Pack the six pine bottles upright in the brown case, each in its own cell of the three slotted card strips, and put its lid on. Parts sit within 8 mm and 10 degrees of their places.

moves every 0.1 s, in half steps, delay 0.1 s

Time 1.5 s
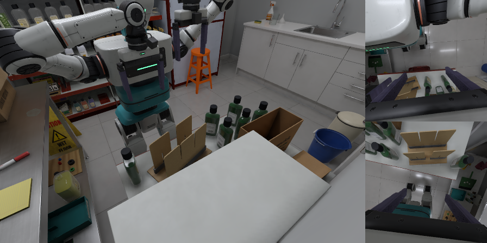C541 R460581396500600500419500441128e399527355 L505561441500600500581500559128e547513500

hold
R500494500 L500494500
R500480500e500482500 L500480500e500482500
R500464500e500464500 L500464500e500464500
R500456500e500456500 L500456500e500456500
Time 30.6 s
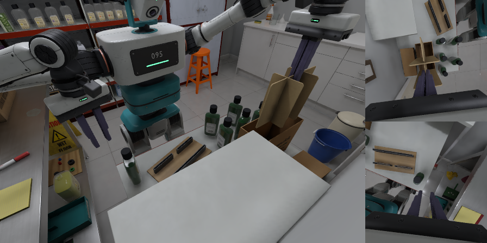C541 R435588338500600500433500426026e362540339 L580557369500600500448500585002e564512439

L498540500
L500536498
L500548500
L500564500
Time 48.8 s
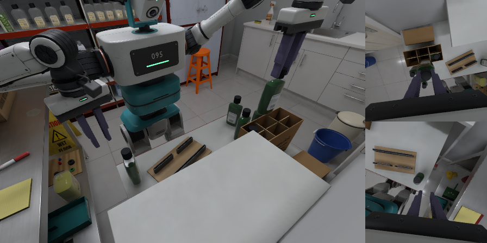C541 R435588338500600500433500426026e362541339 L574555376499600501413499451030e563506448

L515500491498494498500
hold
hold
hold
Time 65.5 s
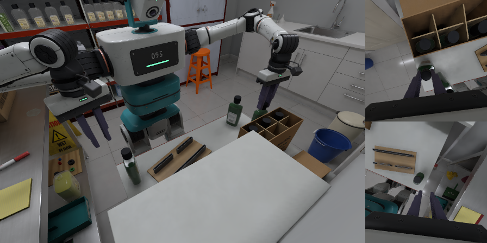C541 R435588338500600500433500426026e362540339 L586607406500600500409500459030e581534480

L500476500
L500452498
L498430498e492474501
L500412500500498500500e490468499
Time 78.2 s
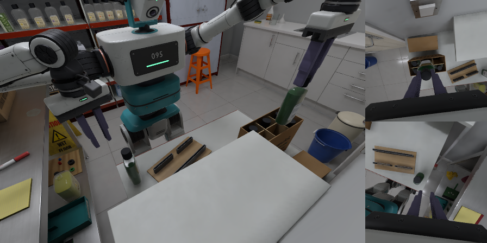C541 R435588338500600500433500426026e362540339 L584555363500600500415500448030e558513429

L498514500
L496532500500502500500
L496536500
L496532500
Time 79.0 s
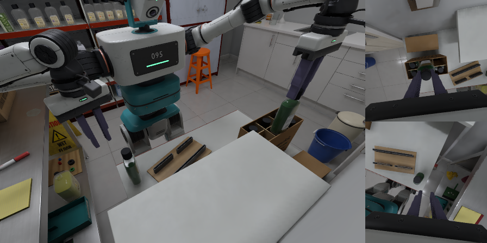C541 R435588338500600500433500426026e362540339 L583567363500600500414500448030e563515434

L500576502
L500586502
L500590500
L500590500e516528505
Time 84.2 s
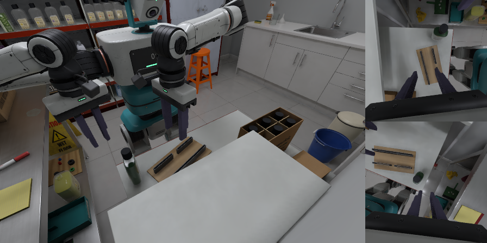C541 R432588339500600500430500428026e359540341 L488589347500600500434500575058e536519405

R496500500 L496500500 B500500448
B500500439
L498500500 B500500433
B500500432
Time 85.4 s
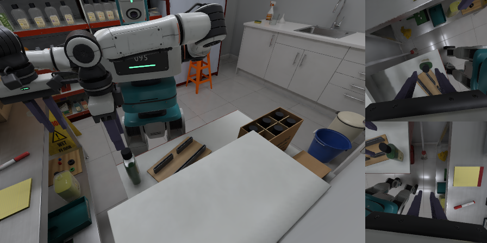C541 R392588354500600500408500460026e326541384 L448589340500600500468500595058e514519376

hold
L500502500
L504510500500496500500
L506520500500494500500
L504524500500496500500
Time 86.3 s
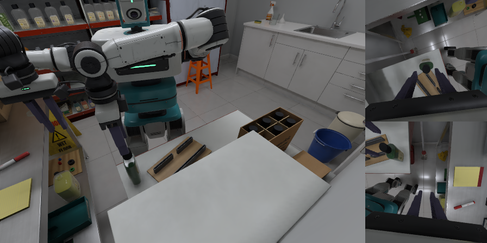C541 R392588354500600500408500460026e327541384 L449594340500600500465500594058e515522375

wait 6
L500500498
hold
hold
hold
L500514500
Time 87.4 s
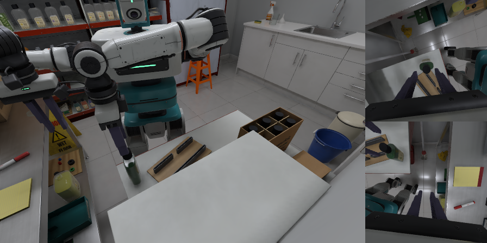C541 R392588354500600500408500460026e327541384 L449594340500600500465500594058e515522375

L500530500
L500542500
L500546500
L498542500
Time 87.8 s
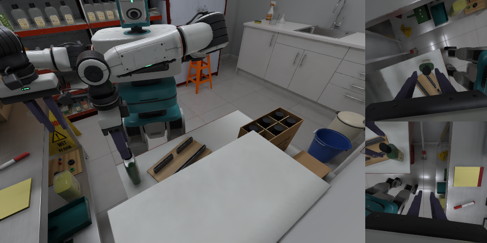C541 R392588354500600500408500460026e327541384 L449601340500600500465500594058e516525373

L498532500500498500500
L498518500
L500506500
hold
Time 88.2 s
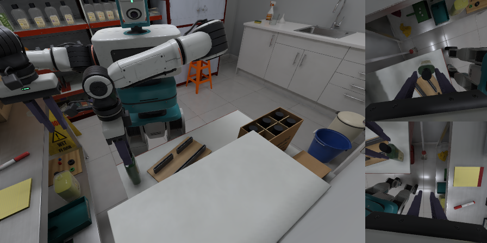C541 R392588354500600500408500460026e327541384 L449607340500600500464500593058e515527372

L500500500500500500468
hold
hold
hold
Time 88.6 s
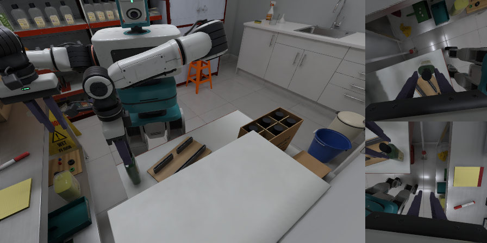C541 R392588354500600500408500460026e327541384 L449607340500600500464500593033e515527372

hold
hold
hold
L500500500500500500494
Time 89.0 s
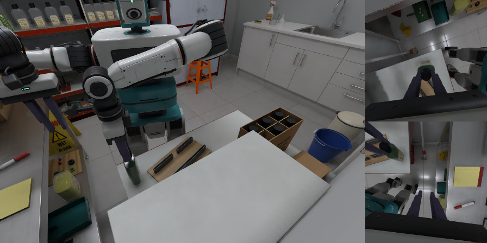C541 R392588354500600500408500460026e327541384 L449607340500600500464500593031e515527372

hold
hold
hold
hold
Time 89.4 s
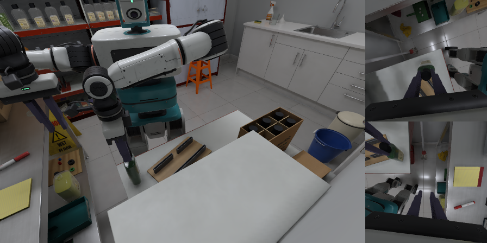C541 R392588354500600500408500460026e327541384 L449607340500600500464500593030e515527372

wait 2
L504478502
L510456505500496500500
L531440518500482500500
L552432531500470500500
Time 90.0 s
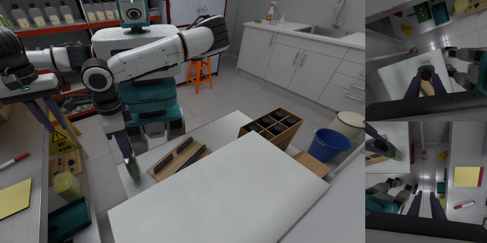C541 R392588354500600500408500460026e327541384 L450601341500600500461500592030e516525373

L562426538500466500500
L562426538500464500500e561448542
L562428538502464500500e557450548
L564428538502464500500
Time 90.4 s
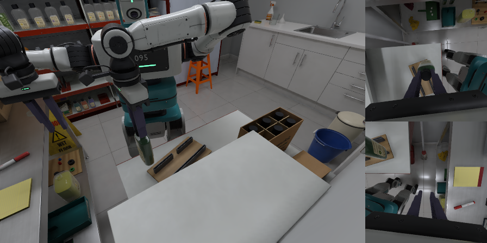C541 R392588354500600500408500460026e327541384 L464585349500600499439500579030e530514381

L564428538500464498500
L564428540500464498500
L562428540502464500500
L562428538502464500500
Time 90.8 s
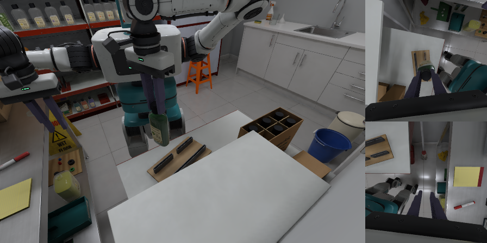C541 R392588354500600500408500460026e327541384 L478570357500600500419500559030e542506392

L564428536500464498500
L564428538500466498500
L564428538500466500500
L564432534500464500500e532484560
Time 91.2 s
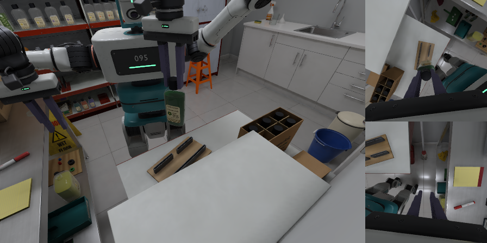C541 R392588354500600500408500460026e326541384 L492554366500600500407500536030e552501405

L573446523500464500500e533492554
L582464509502464500500e535506544
L593488494502466498500e538518534
L597504480500468498500e538526526
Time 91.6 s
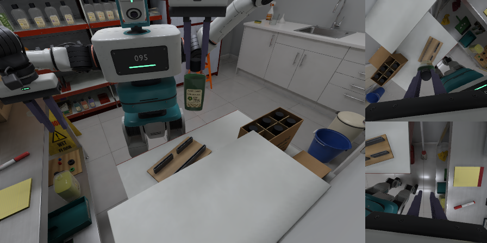C541 R392588354500600500408500460026e326541384 L509544370499600500400499509030e560500417

L598514472500468498500e537528520
L598518470500468500500e533528516
L600518472500470498500
L600516472498470498500
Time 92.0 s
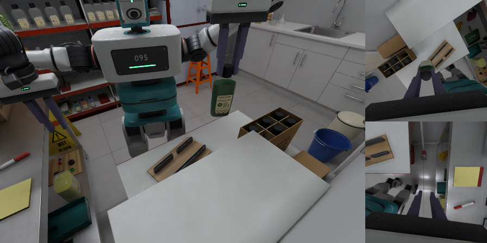C541 R393588354500600500408500460026e326541384 L533548363500600501402500481030e570508422

L598516470498470498500
L598518470500470500500
L596518472500470500500
L592516474500472498500e508512501
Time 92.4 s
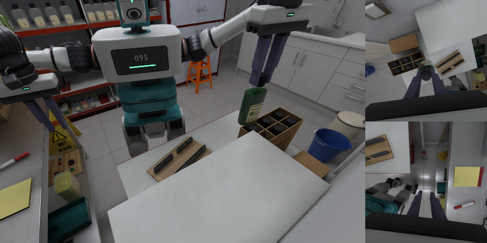C541 R392588354500600500408500460026e326541384 L553552358499600501408499462030e574513423

L574512477498478498500e502504498
L551508483498484498500
L527502492
L506498496500498498500
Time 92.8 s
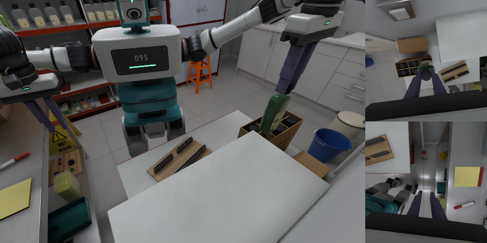C541 R393588354500600500408500460026e326541384 L567555353500600500415500448030e575515423

hold
L498498500500500500500
hold
hold
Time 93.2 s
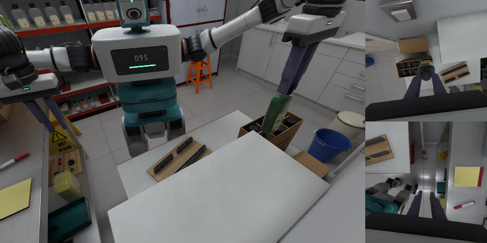C541 R392588354500600500408500460026e326541384 L567555353500600500415500448030e575515423

hold
L496514500
L494532500500502500500
L496536500
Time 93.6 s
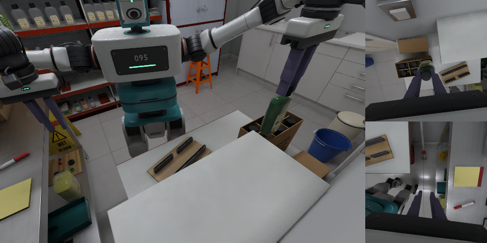C541 R392588354500600500408500460026e326541384 L567557353500600500415500448030e575516423

L498532500
L498528500
L500528500
L500542500
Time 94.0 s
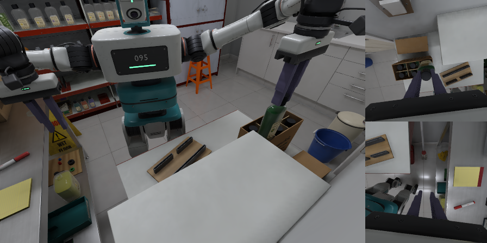C541 R392588354500600500408500460026e326541384 L566565353500600500414500448030e578519424

L500558500
L500574500
L500586500e515530511
L500592502e513528509
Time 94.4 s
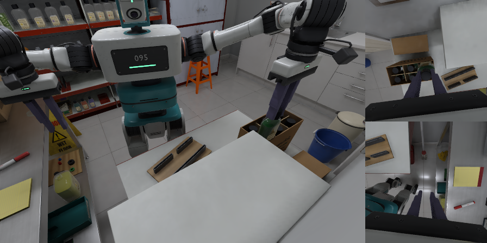C541 R393588354500600500408500460026e326541384 L567582353500600500414500448030e581526426

L500590502e512528505
L500584500e510526503
L500576500
L500554500
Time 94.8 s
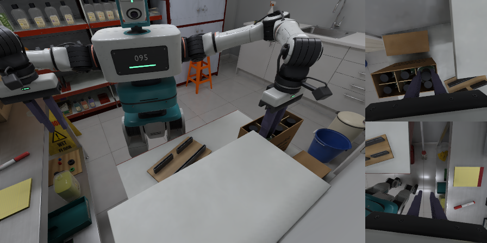C541 R393588354500600500408500460026e326541384 L567601353500600500414500448030e584532426

L498534502e506524498
L500514500
L500502500
hold
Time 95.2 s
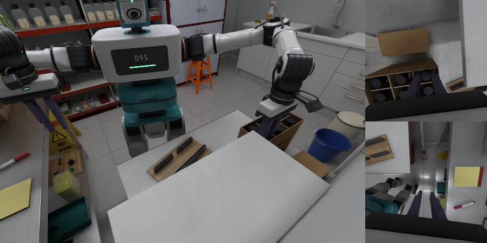C541 R392588354500600500408500460026e326541384 L567606353500600500414500448030e584535426

hold
L500500500500500500510
hold
hold
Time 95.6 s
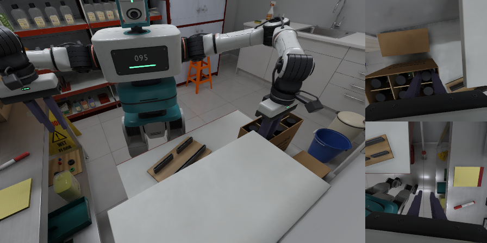C541 R392588354500600500408500460026e327541384 L567606353500600500414500448030e584535426

hold
hold
hold
hold
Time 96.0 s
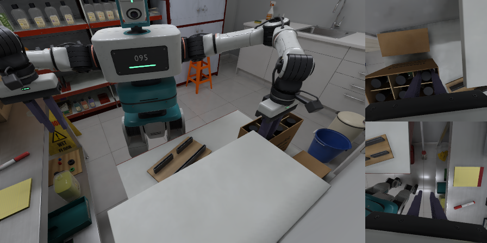C541 R392588354500600500408500460026e327541384 L567606353500600500414500448032e584535426

hold
hold
hold
L500488500
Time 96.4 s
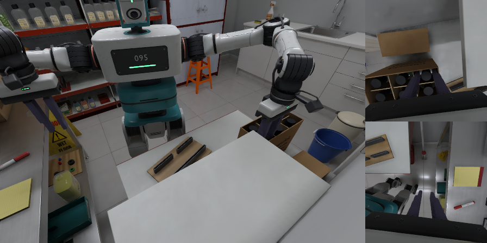C541 R392588354500600500408500460026e327541384 L567606353500600500414500448040e584535426

L500472500
L500452500
L500436500
L506442498500492500500
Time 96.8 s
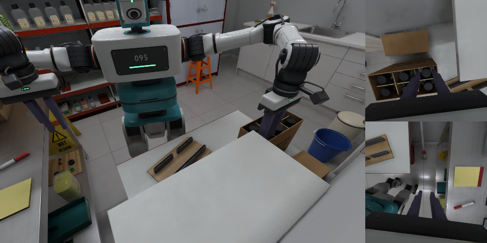C541 R392588354500600500408500460026e327541384 L567598353500600500414500448040e584533426

L516456499500480500500
L532478498500462500500
L549492493500446500540
L563500492500436500540
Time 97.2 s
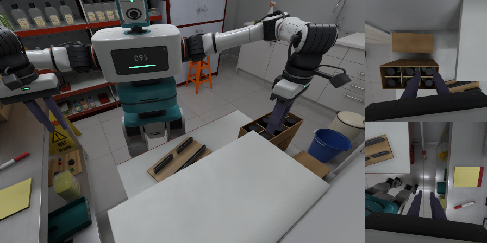C541 R392588354500600500408500460026e327541384 L572590352500600500427500431040e583531426

L569502492500434500540e498496498
L573502493500434500540
L573498491500432498540
L573500493500432498527
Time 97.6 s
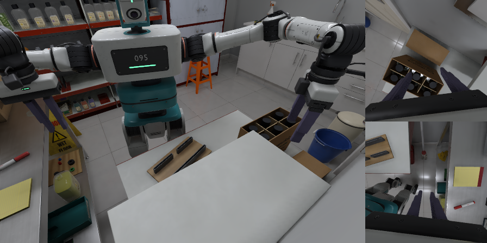C541 R392588354500600500408500460026e326541384 L587590351499600500470500404106e583531425

L571500492500434498500
L571500492500434500500
L565502492500436498500
L549510493500448498500
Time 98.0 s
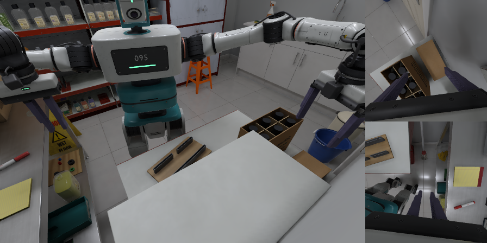C541 R392588354500600500408500460026e326541384 L603590349499600500522501402122e582531421

L532518494498464498500
L522532497498476498500
L514542499500484498500
L506552498500492500500
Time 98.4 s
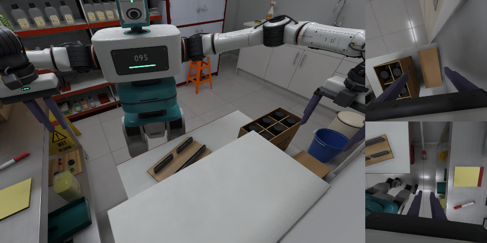C541 R392588354500600500408500460026e326541384 L609596348500600500547500411122e581533417

L500560494498498500500
L497568490496500498500
L493572484494500496500
L485570479492500496500
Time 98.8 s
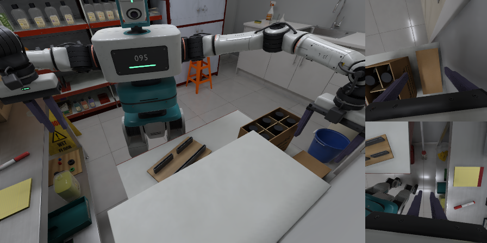C541 R392588354500600500408500460026e326541384 L609612346502600498549497413122e583539418

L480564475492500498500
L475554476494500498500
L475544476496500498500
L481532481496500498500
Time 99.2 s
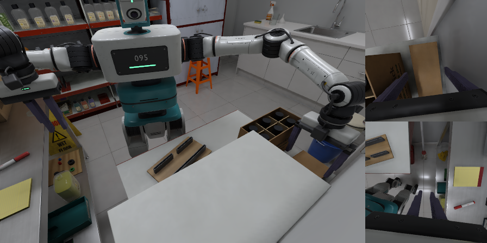C541 R392588354500600500408500460026e326541384 L605623341504600494549493413122e583542417

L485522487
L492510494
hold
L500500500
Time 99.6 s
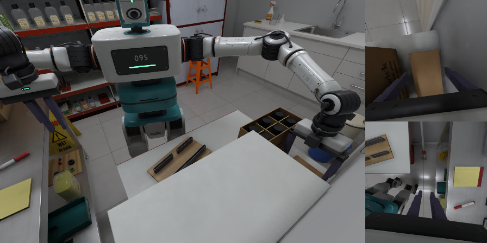C541 R392588354500600500408500460026e327541384 L602627339504600493549492413122e583544415

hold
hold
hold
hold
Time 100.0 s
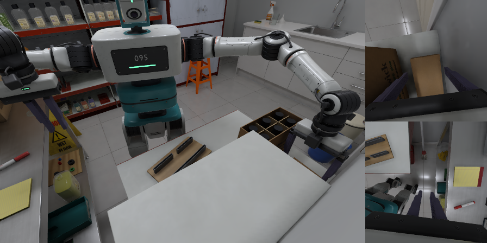C541 R392588354500600500408500460026e327541384 L602627339504600493549492413122e583544415

L483502489
L463508478
L450512469
L448516467
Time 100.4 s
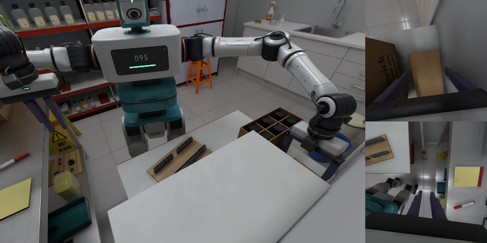C541 R392588354500600500408500460026e327541384 L597628336504600493549492413122e582544413

L461532476
L479546487
L492546496
L498536502502500502500
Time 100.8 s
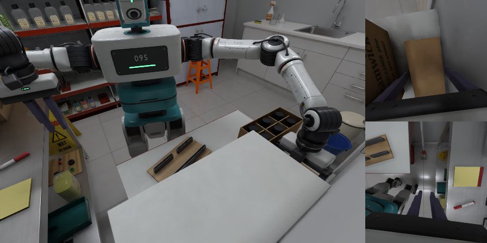C541 R392588354500600500408500460026e327541384 L590636331504600493549492413122e579546408

L498520506504500504500
L494506508508500504500
L494500508508500504500
L496500508508500504500
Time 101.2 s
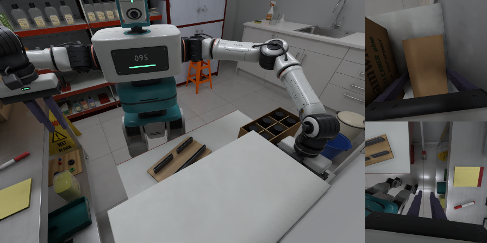C541 R392588354500600500408500460026e327541384 L589639332502600497549497413122e578549405

hold
hold
hold
L500500500500502500485
hold
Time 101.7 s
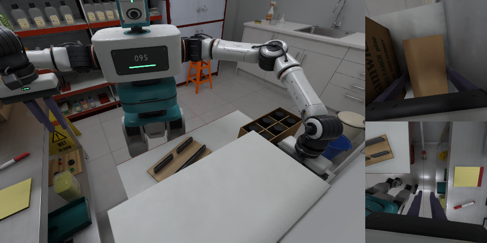C541 R392588354500600500408500460026e327541384 L589640333500600500549500413122e577549404

hold
hold
hold
hold
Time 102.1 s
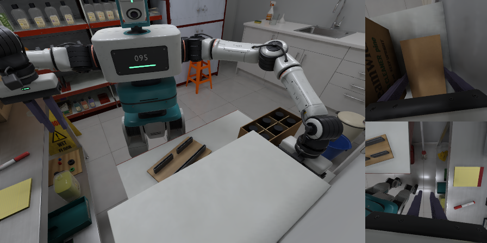C541 R392588354500600500408500460026e327541384 L589640333500600500548500413109e577549404

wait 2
L504482504500498500500
L509462509
L525446520500498500500
L540438529500496500500
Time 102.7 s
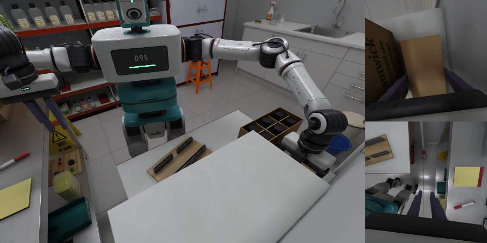C541 R392588354500600500408500460026e327541384 L590634335500600500549500413109e578547405

L546434533500496500500
L544432533502496500500
L536426528502496500500
L531420522e503472520
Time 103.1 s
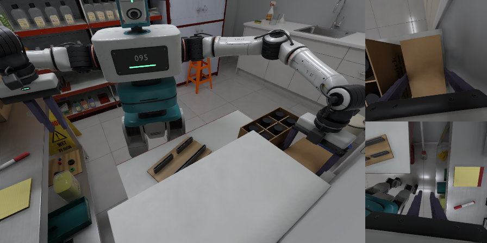C541 R392588354500600500408500460026e327541384 L601617342500600500552500415109e582541414

L523418515e497466512
L517416513
L507416510
L503420510
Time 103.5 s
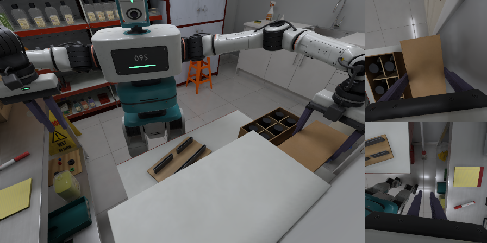C541 R392588354500600500408500460026e327541384 L604601345500600500552500415109e581536416

L497434510
L496452508
L498476504
hold
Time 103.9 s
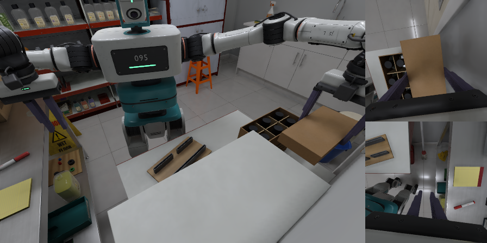C541 R392588354500600500408500460026e327541384 L604588347500600500552500415109e581531417

hold
hold
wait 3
L483510519500500502500
L464518538502500504500
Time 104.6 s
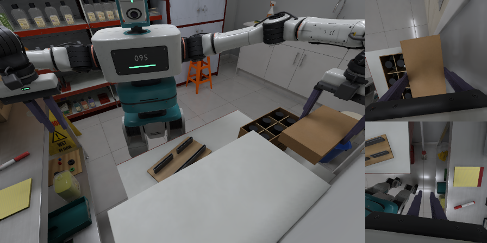C541 R392588354500600500408500460026e327541384 L602589348499600500552501415109e581531420

L455514551502500504500
L448508555504500504500
L444506555504500506500
L447504553504500506500
